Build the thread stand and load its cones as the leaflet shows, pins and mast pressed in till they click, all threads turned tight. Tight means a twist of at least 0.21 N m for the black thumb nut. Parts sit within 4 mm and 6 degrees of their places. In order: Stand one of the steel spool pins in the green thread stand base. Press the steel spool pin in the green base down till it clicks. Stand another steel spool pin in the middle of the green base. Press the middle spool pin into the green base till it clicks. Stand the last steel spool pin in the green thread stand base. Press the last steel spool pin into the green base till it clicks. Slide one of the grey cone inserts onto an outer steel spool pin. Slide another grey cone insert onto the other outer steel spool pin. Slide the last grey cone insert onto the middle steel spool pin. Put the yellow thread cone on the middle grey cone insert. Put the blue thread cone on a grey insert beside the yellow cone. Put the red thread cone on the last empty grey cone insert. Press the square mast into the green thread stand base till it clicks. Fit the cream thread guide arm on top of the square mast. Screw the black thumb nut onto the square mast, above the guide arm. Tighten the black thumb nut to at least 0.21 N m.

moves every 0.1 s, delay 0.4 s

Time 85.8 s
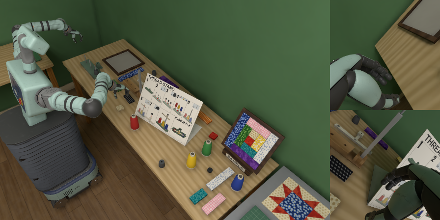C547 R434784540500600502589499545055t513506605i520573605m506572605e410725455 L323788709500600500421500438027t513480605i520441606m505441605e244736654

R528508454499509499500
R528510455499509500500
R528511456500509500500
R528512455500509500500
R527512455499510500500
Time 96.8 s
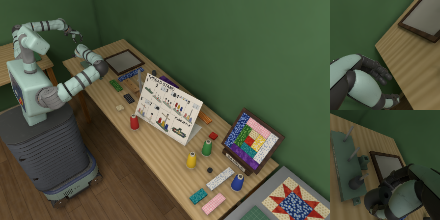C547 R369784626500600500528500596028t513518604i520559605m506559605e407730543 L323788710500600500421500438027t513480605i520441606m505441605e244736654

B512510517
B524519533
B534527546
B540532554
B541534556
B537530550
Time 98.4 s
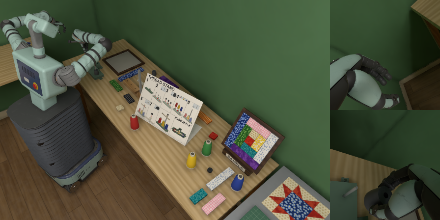C547 R347783673500600500504500600029t513518605i519559605m506559605e404730604 L281787743500600500439500421027t513480605i520441606m505441605e218736670

hold
hold
R495498504500496500500
R489496508500491500500
R486495510500487500500
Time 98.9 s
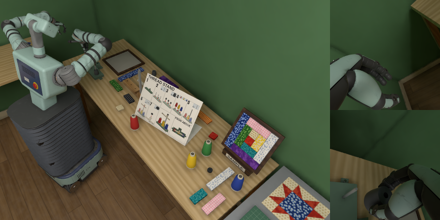C547 R346784674500600500504500600029t513518605i519559605m506559605e404730604 L280788744500600500439500421027t513480605i520441606m505441605e218735670

R485495510501486500500
R489502507501490500500
R494509503500495500500
R498507501
hold
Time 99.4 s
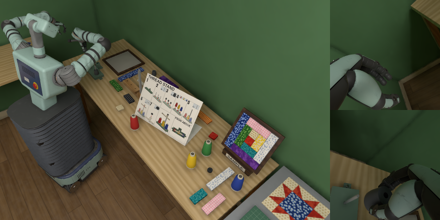C547 R342783678501600500489500599029t513518605i519559605m506559605e400731607 L280788744500600500439500421027t513480605i520441606m505441605e218736670

R500499498501500500500
hold
hold
hold
hold
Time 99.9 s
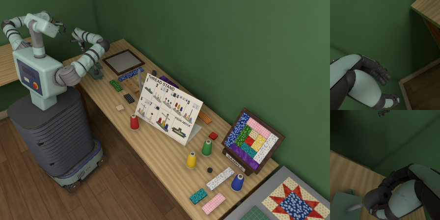C547 R339786680501600500482500598029t513518605i519559605m506559605e399733608 L280788744500600500439500421027t513480605i520441606m505441605e218736670

R500507498499500502500
R500516498499500503500
R500517498499500503500
R500512497499500502500
R500508498
R500505498500500501500
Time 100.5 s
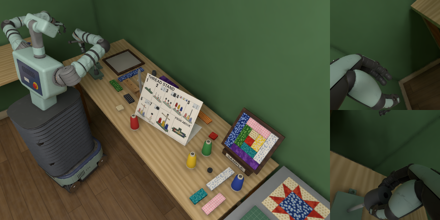C547 R339790680498600499482500598029t513518605i519559605m506559605e400736608 L280788744500600500439500421027t513480605i520441606m505441605e218736670

R500505498
R501504499
R501502499
hold
hold
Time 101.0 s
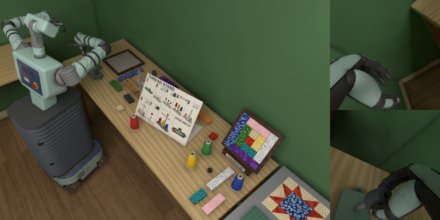C547 R339795680496600498482501598029t513518605i519559605m506559605e400740608 L280788744500600500439500421027t513480605i520441606m505441605e218736670

hold
hold
hold
R500497498
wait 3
R500507499
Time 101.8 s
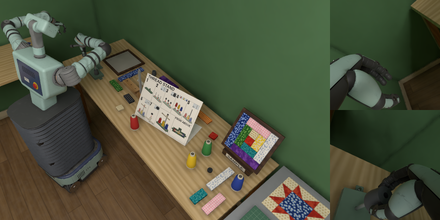C547 R339796680496600498482501598029t513518605i519559605m506559605e400741608 L280788744500600500439500421027t513480605i520441606m505441605e218736670

R500517499
R501522499
R501523499
R500523498e498520501
R501523498e498520501
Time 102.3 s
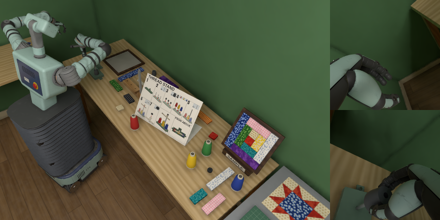C547 R339800680496600498482501598029t513518605i519559605m506559605e400743608 L280788744500600500439500421027t513480605i520441606m505441605e218736670

R501520499e497516501
R500515499e497512500
R500507498t502512497
hold
hold
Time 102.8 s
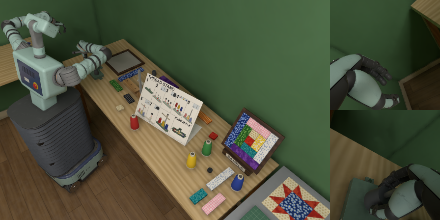C547 R339813680496600498482501598029t513518605i520559605m506559605e399752609 L280788744500600500439500421027t513480605i520441606m505441605e218736670

Rt500506499i500496499m500497499
R501497499t499500500i500499500m500499500
R501493499t499499500i500501500m500501500
R502488498t500499500i500502500m500502500
R509478499500502500500t500498500i500502500m500503500
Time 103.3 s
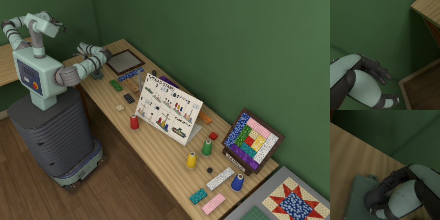C547 R339815680496600498482501598029t514518604i520560606m506559605e399753609 L280788744500600500439500421027t513480605i520441606m505441605e218736670

R519471501500506500500t500497500i500503500m500503500
R534476504500510499500t500492500i500508500m500508500
R547484506500514499500t500490500i500511500m500510500
R553487506500516500500
R554487506500516500500m499505500
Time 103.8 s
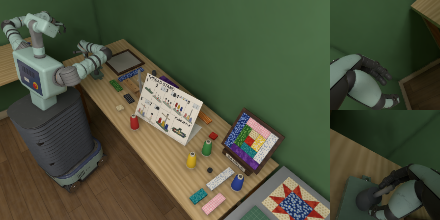C547 R344807681496600498486501599035t513515605i520562606m506563605e402748607 L280788744500600500439500421027t513480605i520441606m505441605e218736670

R554488505500515499500
R553489504500516499500e512497489
R554490501500516499500e511498490
R554492497500516499500e512498488
R554495492500516499500
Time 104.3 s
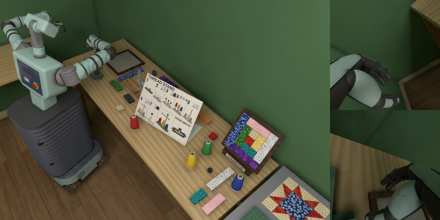C547 R371800685496600499514501599055t513506605i520573606m505573605e411742600 L281788744500600500439500421027t513480605i520441606m505441605e218736670

R554497489500516499500
R554498487500516499500
R554499487500516499500
R553499487499515499500
R553499487499515499500
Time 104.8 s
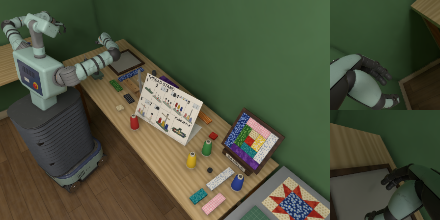C547 R401797683497600500543501590055t513505605i520573606m505573605e419740592 L280788744500600500439500421027t513480605i520441606m505441605e218736670

R553498487500516499500
R553498487500516499500
R553499486500516499500
R553500485500516499500
R550504480500516499500
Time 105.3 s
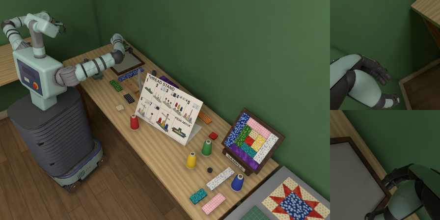C547 R431797676498600500568502573055t513505605i520573606m505573605e424740585 L280788744500600500439500421027t513480605i520441606m505441605e218736670

R546509474500516499500
R542514469500516499500
R539517466500516499500
R535517467500514499500e506515490
R532515470500513499500
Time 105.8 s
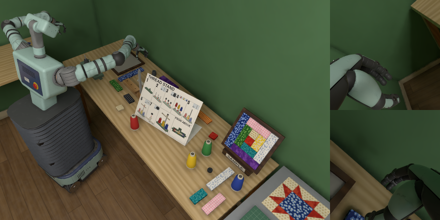C547 R459799667498600500587501549055t513505605i520573606m505573605e426742582 L280788744500600500439500421027t513480605i520441606m505441605e218736670

R524511477500510499500
R516507484500507499500
R508503491
hold
hold
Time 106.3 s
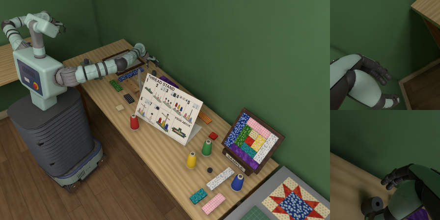C547 R477808651499600500597501526055t513505605i520573606m505573605e429747576 L281788744500600500439500420027t513480605i520441606m505441605e218736670

hold
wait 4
R497510500t500504500i500496500m500496500
R495521500
R497523499t499500500i500501500m500499500
R499519499t500505500i500499500m500498500
